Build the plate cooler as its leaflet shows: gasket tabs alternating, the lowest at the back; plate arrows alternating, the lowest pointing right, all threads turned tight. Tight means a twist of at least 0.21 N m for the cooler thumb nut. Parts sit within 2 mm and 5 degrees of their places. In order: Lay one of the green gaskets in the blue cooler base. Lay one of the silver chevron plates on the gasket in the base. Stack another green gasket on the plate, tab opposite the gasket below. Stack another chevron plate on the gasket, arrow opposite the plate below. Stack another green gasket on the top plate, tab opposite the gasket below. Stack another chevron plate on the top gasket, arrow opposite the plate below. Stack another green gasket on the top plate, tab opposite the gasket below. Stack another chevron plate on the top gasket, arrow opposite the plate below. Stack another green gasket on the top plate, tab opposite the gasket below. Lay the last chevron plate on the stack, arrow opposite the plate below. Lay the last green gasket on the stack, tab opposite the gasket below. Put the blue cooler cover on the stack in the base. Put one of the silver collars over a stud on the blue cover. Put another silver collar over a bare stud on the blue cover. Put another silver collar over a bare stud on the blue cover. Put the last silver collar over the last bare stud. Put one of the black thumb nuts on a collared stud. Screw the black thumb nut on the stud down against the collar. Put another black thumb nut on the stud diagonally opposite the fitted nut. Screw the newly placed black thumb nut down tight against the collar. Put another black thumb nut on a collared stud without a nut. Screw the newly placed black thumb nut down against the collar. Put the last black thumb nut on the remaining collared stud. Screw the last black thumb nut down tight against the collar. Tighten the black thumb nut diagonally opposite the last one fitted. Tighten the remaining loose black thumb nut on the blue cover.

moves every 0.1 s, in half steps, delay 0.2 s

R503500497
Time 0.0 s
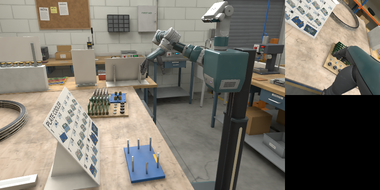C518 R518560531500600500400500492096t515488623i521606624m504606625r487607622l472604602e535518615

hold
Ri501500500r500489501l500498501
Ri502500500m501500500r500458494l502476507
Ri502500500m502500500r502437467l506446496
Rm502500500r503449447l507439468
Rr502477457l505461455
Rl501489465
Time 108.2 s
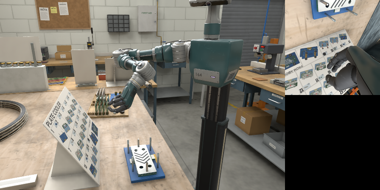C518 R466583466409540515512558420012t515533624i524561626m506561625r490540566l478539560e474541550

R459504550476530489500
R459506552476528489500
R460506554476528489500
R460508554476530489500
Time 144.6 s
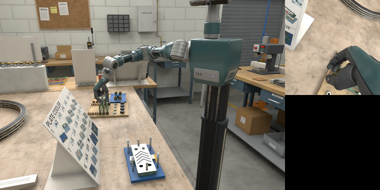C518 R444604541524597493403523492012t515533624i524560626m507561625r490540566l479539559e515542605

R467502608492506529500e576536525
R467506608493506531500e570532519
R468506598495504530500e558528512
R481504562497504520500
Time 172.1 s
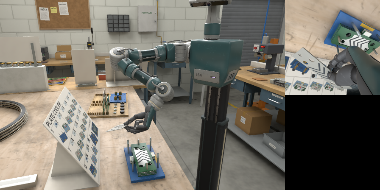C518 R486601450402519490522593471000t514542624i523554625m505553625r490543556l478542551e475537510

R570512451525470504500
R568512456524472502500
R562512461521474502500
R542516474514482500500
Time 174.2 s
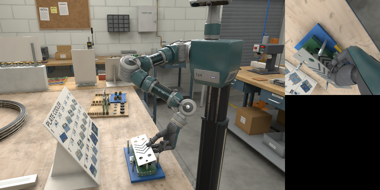C518 R509615432409522464520598508000t514542624i523554625m505553625r490543556l478542551e488544483

R503504500502500493500
R501502501502500493500
R501504499502500493500
R501504499500500492500
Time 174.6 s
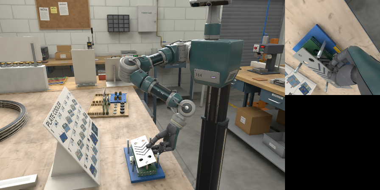C518 R509616432410525464523597509000t514542624i523554625m505553625r490543556l478542551e488545483

R503504500502500493500
hold
hold
R503498500
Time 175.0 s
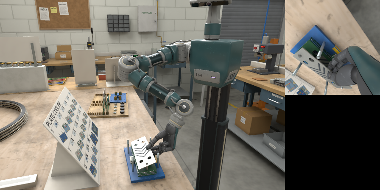C518 R509617432411530464528595510000t514541624i523554625m505553625r490543556l478542551e487545485

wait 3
R503498503
hold
hold
R504500502
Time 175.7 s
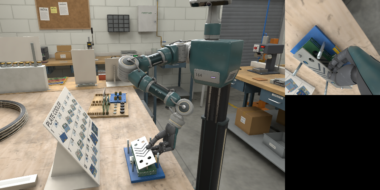C518 R509617432411530464528595510000t514541624i523554625m505553625r490543556l478542551e487545485

hold
Rt500513495i499494498m500493497
Rt500504498i500498499m500498499
R504498502t500499500i500501500m500501500
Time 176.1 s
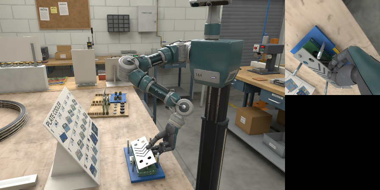C518 R509617432411530464528595510000t514541624i523554625m505553625r490543556l478542551e487545485

R504496502t500499500m500501500
Rt500499500i500502500m500502500
R513496502t500498500i500503500m500502500
R524496505t500493500i500506500m500506500r500499501l500499501
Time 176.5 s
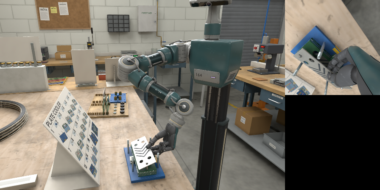C518 R509617433411530464528596510001t514539625i523555625m506555625r490543556l478542551e487545485

R535492505t501494500i500506500r500499502l501497503
R538484508r500500505l500499504
R529454508500502500500m501501500r500499504l500499503
R511428509497506500500i500499500r500499507l501500506
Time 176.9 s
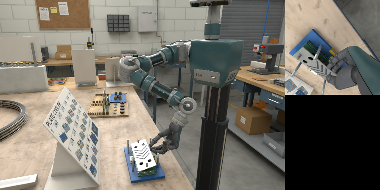C518 R513616433411530464528596509012t514534624i523561625m506560625r490542557l478540552e488545483

R483424511489514497500l501499504
R461436517483522494500r500499504l501500504
R446448521479528492500r500500502
R443454524478530494500l500500501
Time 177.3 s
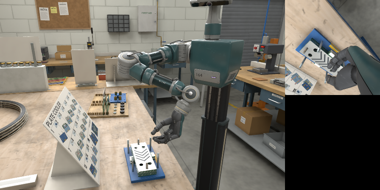C518 R512601436409530470531595500013t515533624i523561625m507561625r490540565l479539558e484538487

R443458526476532495500
R445460527476532495500
R444464528476532492500
R444468531476530492500e476486574
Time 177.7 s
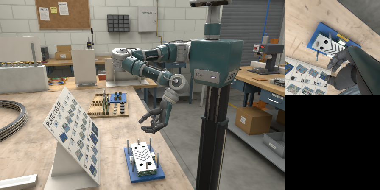C518 R501593442406531484533592480013t515533624i523561625m507561625r490540566l479539559e479535497

R445470535476532492500e481484573
R448472535476532492500
R449476537476530492500
R448478538478530494500
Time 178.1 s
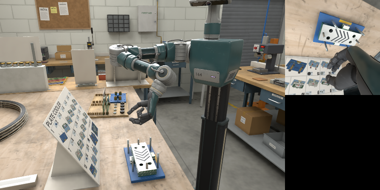C518 R489587449406535500532585457013t515533624i523561625m507561625r490540566l479539559e474532512

R451482541478532494500
R452484542476532492500
R453486544476530492500
R453488544476530492500
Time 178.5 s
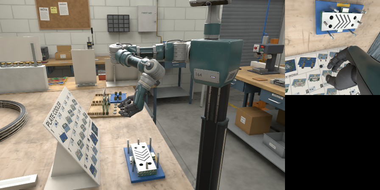C518 R478584458410541514524574437013t515533624i523561625m507561625r490540566l479539559e471532528

R455490545476532492500
R456492549476532492500
R457494551478530494500
R459496552478530494500
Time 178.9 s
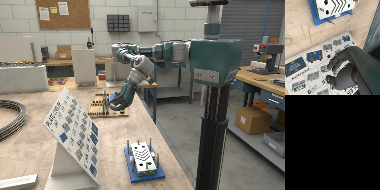C518 R468582468417550526512560421013t515533624i523561625m507561625r490540566l479539559e472533544

R461498553476532492500
R461500553476532492500
R463502554476530492500
R463504557476530492500
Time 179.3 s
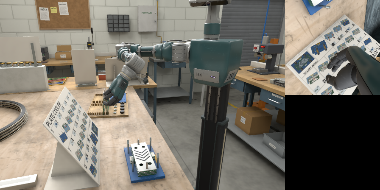C518 R460582479427560534496546411013t515533624i523561625m507561625r490540566l479539559e476533560

R466504560476532492500
R468506560476532492500
R468508560476530492500
R470508561476530492500
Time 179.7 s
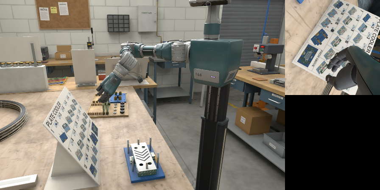C518 R452583491439570538478531408013t515533624i523561625m507561625r490540566l479539559e483533574

R471510563476532492500
R474512563478532491500
R477514563479530492500
R478514564478530494500
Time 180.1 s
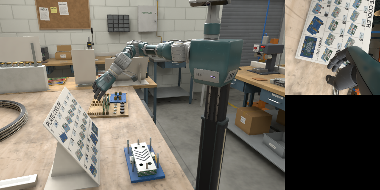C518 R446586504452580537459517411013t515533624i523561625m507561625r490540566l479539559e491532586

R481514567476530492500e548494545
R481514567476532492500
R484514567476532492500
R486516567476530492500e547496535
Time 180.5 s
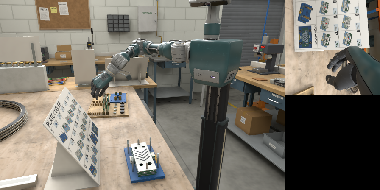C518 R442590517465588532440506420013t515533624i523561625m507561625r490540566l479539559e500530596

R486518567476530492500e547502535
R488518569476530492500e547500530
R491518569476532492500
R495520571476532492500
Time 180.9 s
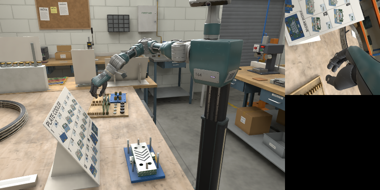C518 R439594531477594523424497435013t515533624i523561625m507561625r490540566l479539559e510529603

R496518569476530492500
R498518571476530492500
R499520569476532492500
R502520569476532492500e542506518
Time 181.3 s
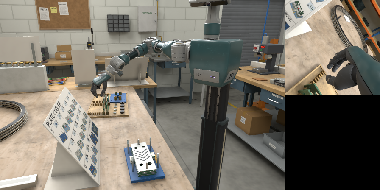C518 R437598545486599510411493455013t515533624i523561625m507561625r490540566l479539559e519528608

R505518569476530492500
R506518571478530494500
R508518570479532492500
R509516563479530492500
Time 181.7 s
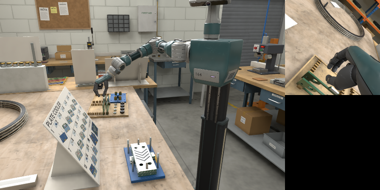C518 R438603561493600494402492480013t515533624i523561625m507561625r490540566l479539559e530529613

R507510540485518495500
hold
hold
hold
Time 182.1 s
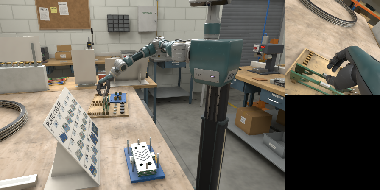C518 R440605570495599484400494495013t515533624i523561625m507561625r490540566l479539559e535528614

R502500496
hold
R501506501
R500512506501500499500
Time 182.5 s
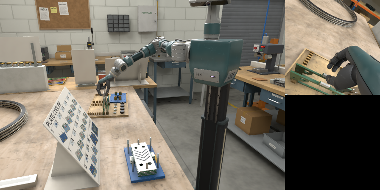C518 R439605570495599484400494495013t515533624i523561625m507561625r490540566l479539559e535528614

R501520504
R503524500
R503522497
R501516499e494512500
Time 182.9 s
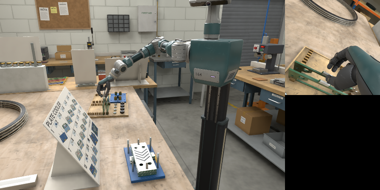C518 R439608571496599485400495495013t515533624i523561625m507561625r490540566l479539559e534528614

R501508499
hold
hold
Rt500503500i500499500m500497500
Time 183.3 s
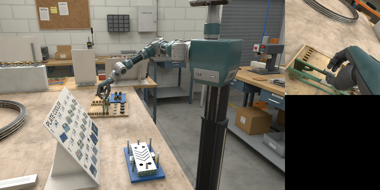C518 R439611571496599484400495494013t515533624i523561625m507561625r490540566l479539559e533531614

Rt500505500i500497500m500495500
Ri500496500m500495500
Rt500505500m500495500
Rt500505500i500496500m500495500
Rt500501500i500496501m500497500
